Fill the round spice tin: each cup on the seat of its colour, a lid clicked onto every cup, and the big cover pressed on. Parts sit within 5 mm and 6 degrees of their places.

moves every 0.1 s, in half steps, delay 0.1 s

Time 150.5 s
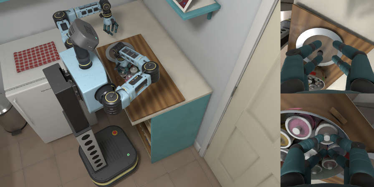C554 R459813526505599509410500543010t518487630i519513630m481508629r481493629e503746461 L434795605509599493565499576021t518518631i519481631m481482631r481518631e362743572

hold
hold
R501510496t500502500i500497500 Lt500512500i500489500m500488500r500512500
R501498496t500500501i500500501m500500501r500499500
R501496496t500498500i500502500m500502500r500498500 Lm500490500
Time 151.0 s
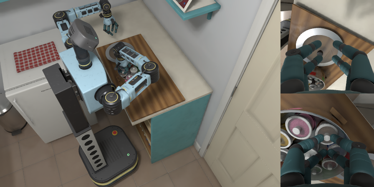C554 R459813526504600509410500543010t519487630i519513630m481508629r481493629e503746461 L434796605509599493565500576026t518521631i519479631m481480631r481521631e362743572

R501490496t500496500i500503500m500504500r500496500 L503496492r500504500
R505464493r500497500 L514492473500502500500
R514432486t500499500m500502500 L531490449500504500500
R546414466i500501500m500505501r500494501 L553494417500506500500
R580414442t500499501i500502501m500506502r500493502 L570504395500508500500
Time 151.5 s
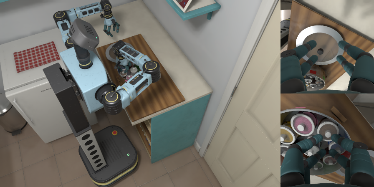C554 R460807525505599510410500543016t519483630i519516630m481511629r481489629e504743460 L436795602509599493565500576044t518530631i519470631m481471631r481530631e362743572

R613436424t500498501i500502501m500506501 L571532392498508499500
R629460413i500502501m500504501r500496501 L562560405498508499500
R636482406 L540574436
R636492406 L519570466
R636498406m500501500 L503546486
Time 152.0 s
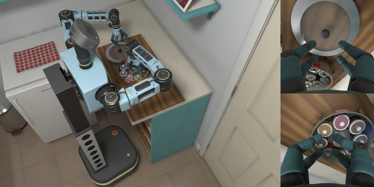C554 R483795510504599511410499543019t519482631i519518631m481517631r481482631e519737437 L450803582508599492570500572044t518530631i519470631m481470631r481530631e370744576

R636500405
R637500403
R639502403e502500377
R639502403
R638502405
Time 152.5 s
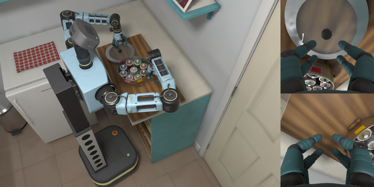C554 R514794489504599511410499543020t519482631i519518631m481518631r481482631e524739408 L451809580508599492570500572044t518530631i519470631m481470631r481530631e371744576

R636500406
R630502411
R611504423
R583508441
R549506464
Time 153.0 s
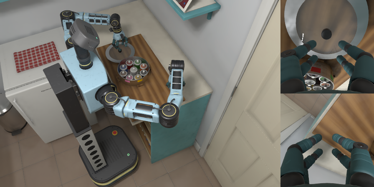C554 R543795470504599511410499543020t519482631i519518631m481518631r481482631e521740390 L451809580508599492570500572044t518530631i519470631m481470631r481530631e371744576

L498500499
hold
R499500497
hold
L499502497
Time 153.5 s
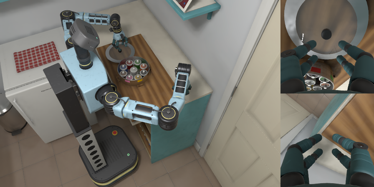C554 R549795466505599510410500543020t519482631i519518631m481518631r481482631e521741388 L451809580508599492570500572044t518530631i519470631m481470631r481530631e371744576

L496522499
L494546500
L494558500
L494558498
L496542499
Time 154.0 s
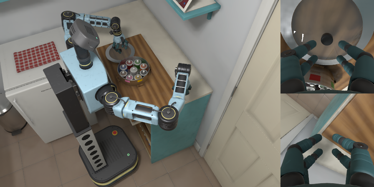C554 R549795466505599510410500543020t519482631i519518631m481518631r481482631e521741388 L450817580508599492570500572044t518530631i519470631m481470631r481530631e371745576

L499528497
hold
L499504497
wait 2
Lt500488500i500512500m500511500r500488500
hold
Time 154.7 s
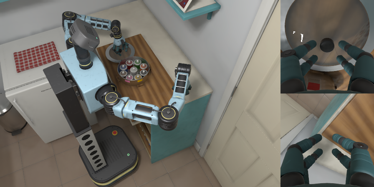C554 R549796466505599510410500543020t519482631i519518631m481518631r481482631e521741388 L450822580508599492570500572044t518530631i519470631m481470631r481530631e372747576

Lt500488500i500512500m500512500r500488500
Lt500497500i500503500m500503500r500498500
Lt500492497i500513495m500511496r500489496
L498502499t500484493i500525489m500521490r500479490
Lt500479490i500531484m500527485r500472485
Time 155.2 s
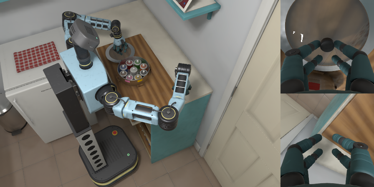C554 R549796466505599510410500543020t519482631i519518631m481518631r481482631e521741388 L450822580508599492570500572024t518520631i519480631m481483630r481517630e372747576

Lm500519490r500481489
L498484499t500479491i500532484m500516492r500484491
L498454499
L502416494499500497500
L505382485t500485495i500525490m500508496r500491496
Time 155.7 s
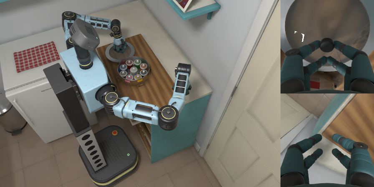C554 R549796466505599510410500543020t519482631i519518631m481518631r481482631e521741388 L450819580508599492570500572021t518518630i519481631m481495626r481505626e371746576

L519382458t500483494i500527489m500510495r500489495
L539406421t500481493i500530486m500513493r500486493
Re499500502 L558442387t500479491i500532483m500516491r500483490e563486519
R501500498 L566468369i500533483e587490518
L569484361e600492517
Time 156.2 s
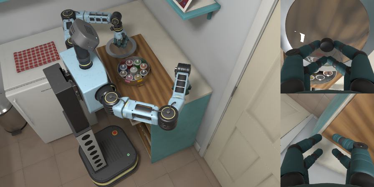C554 R549795466505599510410500543020t519482631i519518631m481518631r481482631e521741388 L456798569509599492570500572022t518518630i519481631m481495626r481505626e375743577

L568494359e612496513
L567502361e622492504
Re500494500 L566508364
L556516384e618502485
L543524411
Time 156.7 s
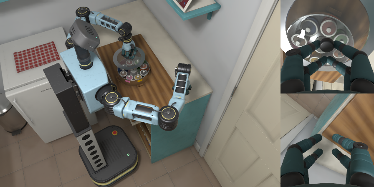C554 R549796466505599510410500543020t519482631i519518631m481518631r481482631e521741388 L472798539509599492570500572021t518518630i519481631m481495626r481505626e400741579

L524526445
L510516472
hold
hold
hold
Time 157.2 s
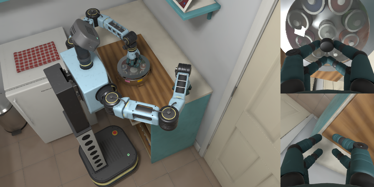C554 R549795466505599510410500543020t519482631i519518631m481518631r481482631e521741388 L478802526509599491570500572021t518518630i519481631m481495626r481505626e412743577

hold
L497500501
L495504502
L495512502
L496518501
L496520501
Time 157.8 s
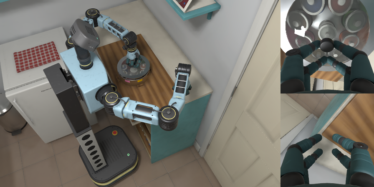C554 R549796466505599510410500543020t519482631i519518631m481518631r481482631e521741388 L478803527509599491570500572021t518518630i519481631m481495626r481505626e411744577

L498518499
L498518499
L498522499
L498522499
L498528499
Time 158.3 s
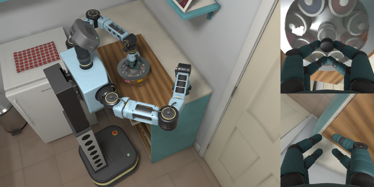C554 R549795466505599510410500543020t519482631i519518631m481518631r481482631e521741388 L478807527509599491570500572021t518518630i519481631m481495626r481505626e412745577

L497528501
L499526502
L499514502
L499504502
L497494501
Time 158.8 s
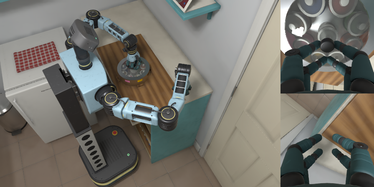C554 R549796465505599510410500543020t519482631i519518631m481518631r481482631e521741388 L478807527508599492570500572021t518518630i519481630m481495626r481505626e412745577

L497488501
hold
L498488499
hold
hold
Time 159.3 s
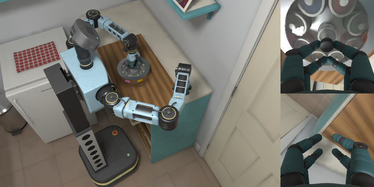C554 R549796466505599510410500543020t519482631i519518631m481518631r481482631e521741388 L478807527509599491570500572021t518518630i519481631m481495626r481505626e411745577

hold
L496494499t500489496i500517493m500508496r500491496
L496498499t500499500i500499500m500499500r500499500
Lt500502500i500498500m500498500r500502500
L496494499t500504500i500496500m500496500r500504500
L496470501t500510500i500490500m500486502r500515502
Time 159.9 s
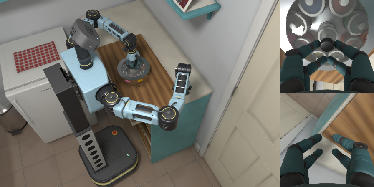C554 R549795466505599510410500543020t519482631i519518631m481518631r481482631e521741388 L478806527509599491570500572026t518521631i519479631m481492627r481507627e411745577

L491440507t500521500i500483500m500474504r500526504
L476410525t500514500i500486500m500476504r500525504
L457398548500498500500m500482502r500518502
L434416578e402468512
L415444599m500495500r500505500
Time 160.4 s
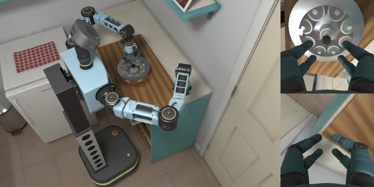C554 R549796466505599510410500543020t519482631i519518631m481518631r481482631e521741388 L473791532510599491569499572059t518538631i519463631m481466631r481534631e406740579

L408474609
L408492609r500502500
L423502591m500499500
L440506568
L465506538
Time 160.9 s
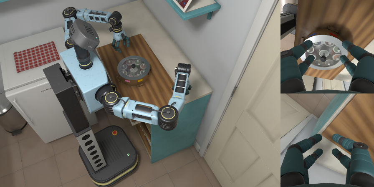C554 R549795466505599510410500543020t519482631i519518631m481518631r481482631e521741388 L455786555510599491569500572060t518538631i519462631m481463631r481538631e377740578

hold
hold
hold
hold
hold
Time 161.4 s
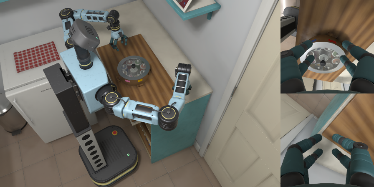C554 R549796466505599510410500543020t519482631i519518631m481518631r481482631e521741388 L452787558509599491569500572060t518538631i519462631m481463631r481538631e372741576

hold
hold
hold
hold
hold
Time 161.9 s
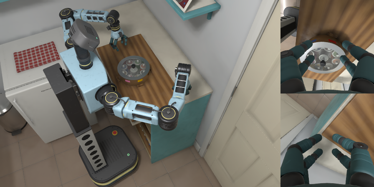C554 R549796466505599510410500543020t519482631i519518631m481518631r481482631e521741388 L452787558509599491569500572060t518538631i519462631m481463631r481538631e372741576

hold
hold
hold
hold
hold
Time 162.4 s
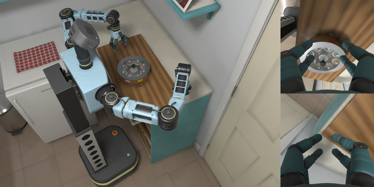C554 R549796466505599510410500543020t519482631i519518631m481518631r481482631e521741388 L452787558509599491569500572060t518538631i519462631m481463631r481538631e372741576

done
